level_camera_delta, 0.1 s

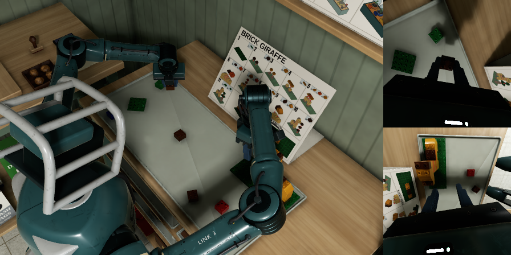R 168 930 696, 5 100 -4, -60 0 -80, 43. L -88 1056 1104, -1 94 35, 100 0 2, 30. Base. Camera 1140, -1 77 64, 100 1 0

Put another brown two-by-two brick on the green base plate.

R465520491497482495500 L536503457499538500470 B500500500
